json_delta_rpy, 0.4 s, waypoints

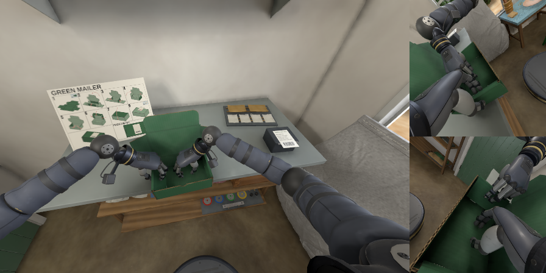R 485 6 857, 1 1 -100, -5 100 1, 30, tips 16 27 123, 24 72 125, 6 73 125, -9 41 65, -22 39 58. L 461 132 896, 0 0 -100, -8 100 0, 22, tips 15 -29 124, 24 -65 125, 6 -67 124, -10 -40 63, -22 -39 57. Base. Camera 128 -13 1428, 70 -11 -70, -16 -99 0

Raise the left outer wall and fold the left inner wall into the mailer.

{"right": {"position": {"x": 0.5, "y": -3.4, "z": -10.0}, "rotation": {"roll": -0.7, "pitch": 0.3, "yaw": 0.0}, "grip": 0.40, "thumb": {"thumb_x": -0.8, "thumb_y": -6.3, "thumb_z": 1.0}, "index": {"index_x": 0.1, "index_y": 0.3, "index_z": 1.1}, "middle": {"middle_x": 0.0, "middle_y": 1.1, "middle_z": 0.8}, "ring": {"ring_x": 0.0, "ring_y": 0.1, "ring_z": 0.2}, "little": {"little_x": 0.1, "little_y": 0.0, "little_z": 0.5}}, "left": {"position": {"x": 1.3, "y": 0.9, "z": -5.0}, "rotation": {"roll": -0.1, "pitch": 0.2, "yaw": 0.4}, "grip": 0.04, "thumb": {"thumb_x": 0.0, "thumb_y": -5.0, "thumb_z": -1.0}, "index": {"index_x": -0.3, "index_y": 6.0, "index_z": -0.9}, "middle": {"middle_x": 0.0, "middle_y": 3.1, "middle_z": 0.0}, "ring": {"ring_x": 0.0, "ring_y": -0.5, "ring_z": -0.6}, "little": {"little_x": 0.5, "little_y": -0.5, "little_z": -0.6}}}
